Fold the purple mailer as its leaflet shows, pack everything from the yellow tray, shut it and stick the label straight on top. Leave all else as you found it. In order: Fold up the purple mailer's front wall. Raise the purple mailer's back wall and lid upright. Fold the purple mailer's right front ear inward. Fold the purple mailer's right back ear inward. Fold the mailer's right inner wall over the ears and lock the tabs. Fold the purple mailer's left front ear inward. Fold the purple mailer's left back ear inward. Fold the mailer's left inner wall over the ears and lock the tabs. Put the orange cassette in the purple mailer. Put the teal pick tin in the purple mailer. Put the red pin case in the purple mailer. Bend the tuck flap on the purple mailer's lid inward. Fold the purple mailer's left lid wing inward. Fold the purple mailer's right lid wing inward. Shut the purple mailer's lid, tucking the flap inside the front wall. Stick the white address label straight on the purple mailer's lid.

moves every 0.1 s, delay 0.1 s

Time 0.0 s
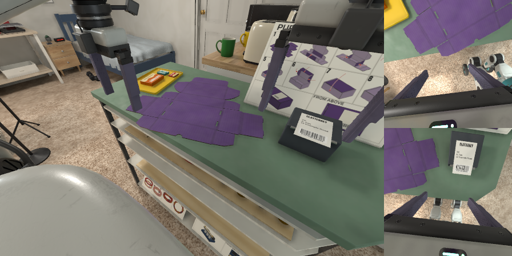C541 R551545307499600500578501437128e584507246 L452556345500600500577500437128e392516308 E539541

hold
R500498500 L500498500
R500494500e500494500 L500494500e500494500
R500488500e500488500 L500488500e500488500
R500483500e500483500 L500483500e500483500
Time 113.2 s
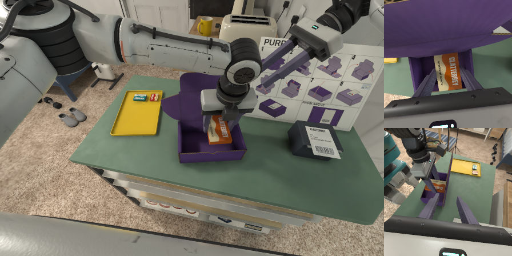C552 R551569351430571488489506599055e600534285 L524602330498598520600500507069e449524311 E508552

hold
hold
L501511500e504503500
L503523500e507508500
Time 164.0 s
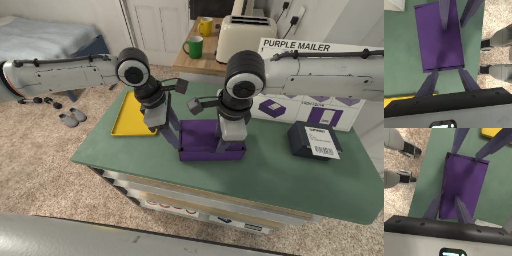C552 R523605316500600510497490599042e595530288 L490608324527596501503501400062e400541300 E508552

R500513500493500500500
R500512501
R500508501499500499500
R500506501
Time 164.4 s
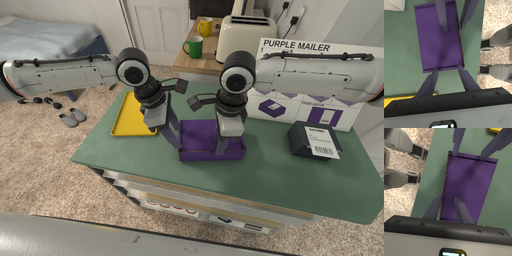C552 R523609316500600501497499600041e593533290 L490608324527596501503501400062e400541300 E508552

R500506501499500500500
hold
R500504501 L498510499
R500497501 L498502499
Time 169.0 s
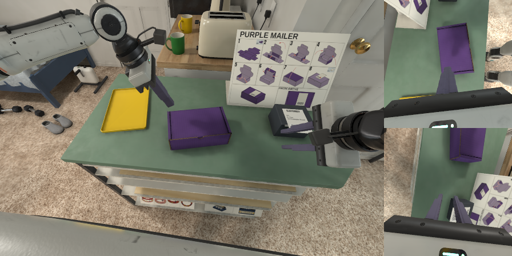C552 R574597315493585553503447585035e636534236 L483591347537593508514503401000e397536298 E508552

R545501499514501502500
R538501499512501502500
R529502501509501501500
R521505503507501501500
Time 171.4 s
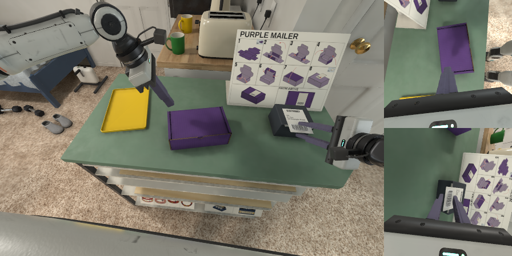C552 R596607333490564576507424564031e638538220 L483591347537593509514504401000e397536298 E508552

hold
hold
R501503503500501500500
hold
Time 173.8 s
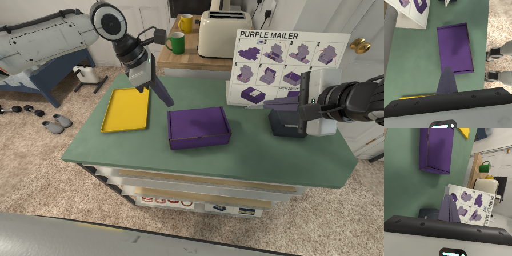C552 R555581337477568569495428569000e633531245 L483591347537593509514504401000e397536298 E508552

R445500509499497500500
R445502507
R446504506500498500500
R449505504500498500500
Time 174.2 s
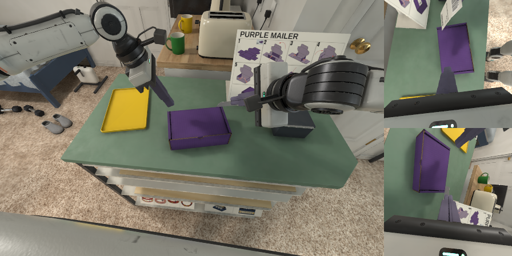C552 R531582341475570567492429570000e620528267 L483591347537593509514504401000e397536298 E508552

R454506502
R464509500e470502524
R474510498
R486506498
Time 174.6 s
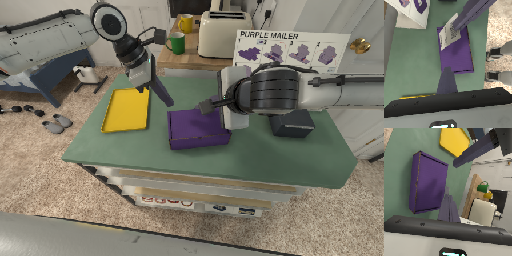C552 R513585341474570567491429570000e605530282 L483591347537593509514504401000e397537298 E508552

R496503499
hold
hold
hold
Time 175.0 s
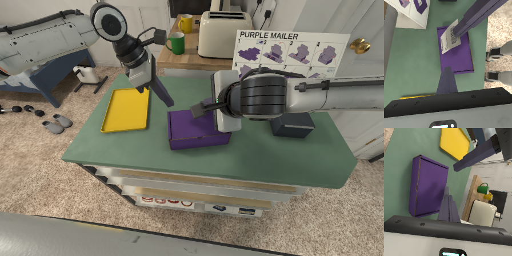C552 R510586341474570567491429570000e601531284 L483591347537593509514504401000e397537298 E508552

R500505499 L514503503500500501500
R500510497 L529506505500500502500e526498516
R502512494 L542508507500500503500e537496520
R502511491 L547508509500499503500
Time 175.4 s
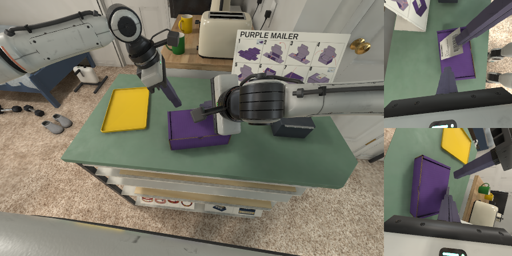C552 R510589340474570567491429570000e601532284 L492593349535593508514503401000e402536302 E508552

R501512490 L543508507500499503500
R501513490 L534507505500500502500
R501513491 L523509504500500502500
R501513492 L515512503
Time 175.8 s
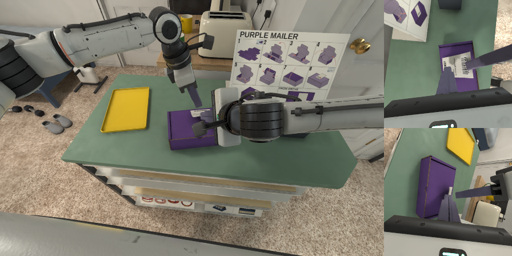C552 R511594336474570567491429570000e602536284 L509596351531595508514503401000e421536309 E508552

R501512494 L507517502
R501512495 L502520501
R500512496 L500517500
R500511497 L500513500
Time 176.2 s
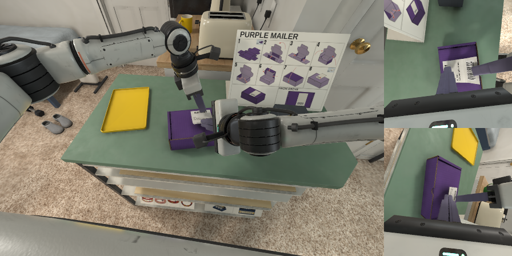C552 R511600333474570567491429570000e603539283 L512604352530595507514503401000e425539310 E508552

L500511500
R500502500 L500511500
L500508500
R500501500499499500500
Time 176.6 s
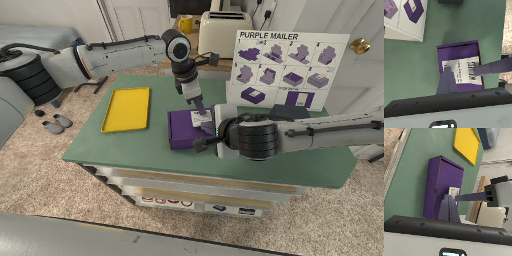C552 R512602333474569567491429570000e603542284 L512607352530595508514504401000e425542310 E508552

hold
hold
R500500500500500500524
hold
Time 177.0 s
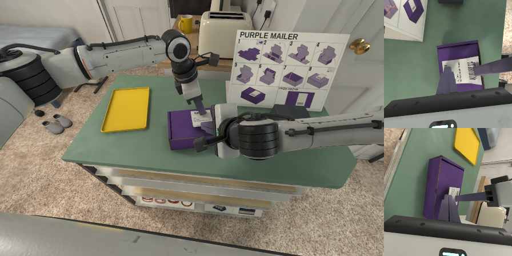C552 R512602333474570567491429570000e603542283 L512607352530595508514504401000e425542310 E508552

hold
hold
hold
R500500501
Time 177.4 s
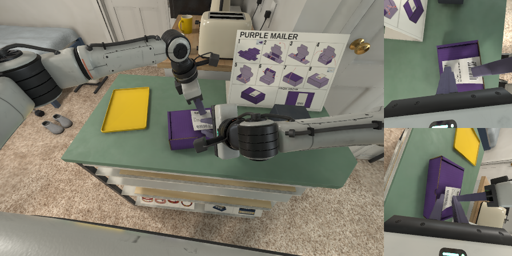C552 R511602333474570567491429570024e603542283 L512607352530595508514504401000e425542310 E508552

hold
hold
R501501500
R505500496500497500500
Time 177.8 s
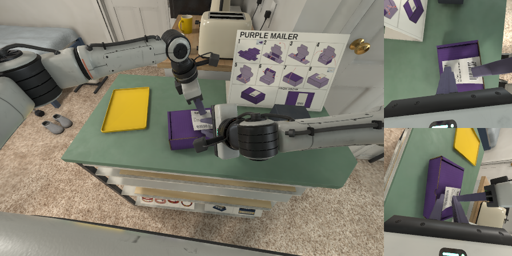C552 R511602333474570567491429570024e603542283 L512607352530595508514504401000e425542310 E508552

R510500490500495500500
R514499487500493500500
R517498488500492500510
R522494492499490500500
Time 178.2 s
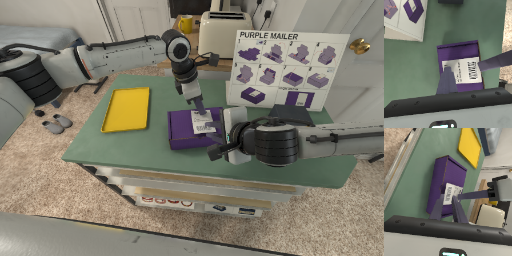C552 R516602328469569565485429569024e609541279 L512607352530595508514504401000e425542310 E508552

R527491495499488500525
R535488498499485500500
R540485499499483500511e534472448 L500506499
R538484500500484501500e525473453 L500499499e499495501
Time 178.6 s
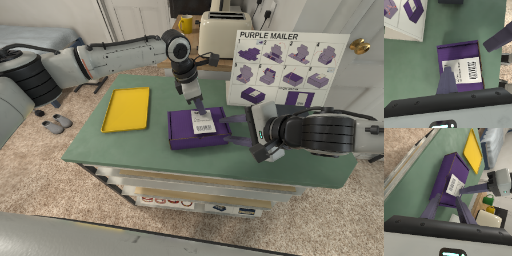C552 R529597326457570556471430565059e624534263 L512607352530595508514504401000e425542310 E508552

R531486501500487501500 L500492498
R517491501500493500500 L501490493
R505497500 L502494487
L502501485
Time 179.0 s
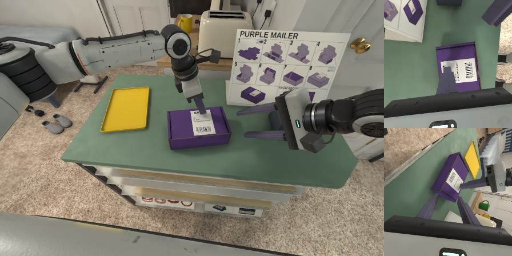C552 R540591326448569549463429560060e632525247 L512604350530595508514504401000e425539310 E508552

R500501500 L501505487
L501510492
L500512497
L500502499
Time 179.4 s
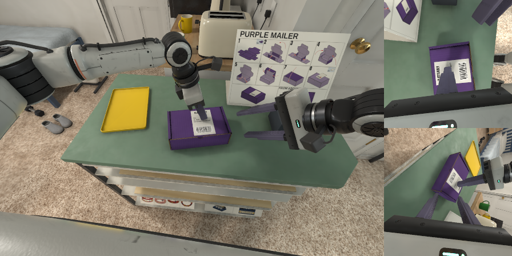C552 R540592326448570549462430560060e632525247 L512607345530595508514504401000e423540310 E508552

L500492498
L502490493
L502495487
L502501485
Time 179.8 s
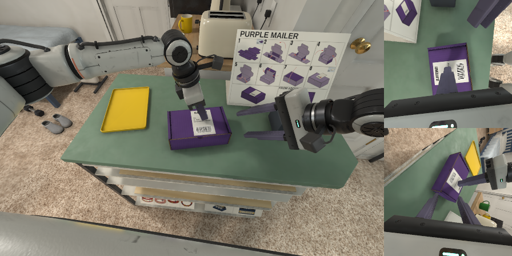C552 R540592326448570549462430560060e632525247 L513604343530595508514504401000e422540309 E508552

L501505487
L501510492
L501512497e501503500
L501502499e500498500
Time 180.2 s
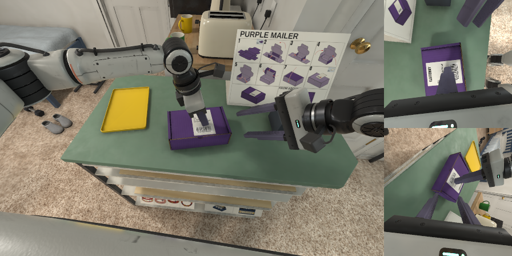C552 R540592326448570549462430560060e632525247 L513607338530595508514504401000e421541309 E508552

L500492498e499495500
L501490493e498494500
L502495487
L502501485
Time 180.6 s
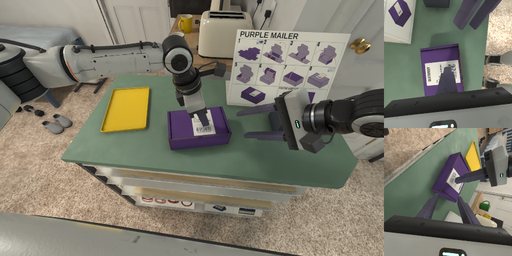C552 R540592326448570549462430560060e632525247 L514605336530595508514504401000e421539309 E508552

L502505487
L501510492
L500513497
L500509500
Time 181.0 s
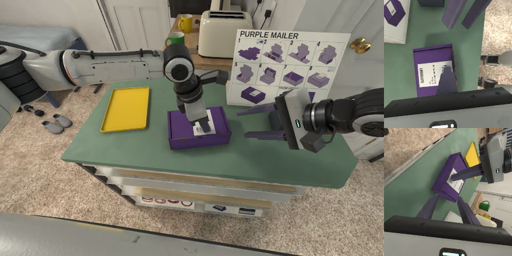C552 R540592326448570549462430560060e632525247 L514607332530595508514504401000e421540309 E508552

L500507500
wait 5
R500500502
hold
hold
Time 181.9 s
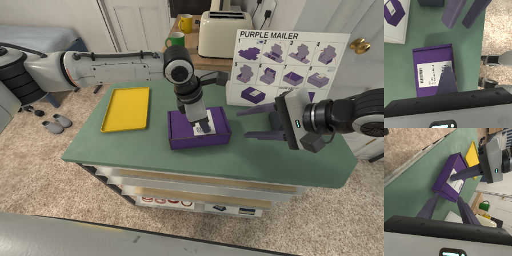C552 R540592326448570549462430560060e632525247 L514607332530595508514504401000e421540309 E508552

hold
R502498501 L500495500500500500515
R504495501 L499484500500500500527
R504493501 L498475501
R504492500 L494475499500500500537
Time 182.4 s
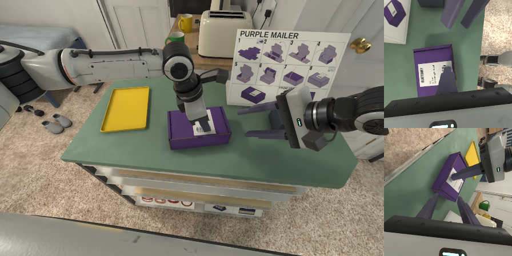C552 R541591326448570549462430560060e632525246 L514604331530595508514504401000e420539309 E508552

R505492501 L489480500
R506491501 L483485500500500500511
R506490501e501499495 L474487499e475492491
R506489501e502496493 L467487499501500499513e467492488
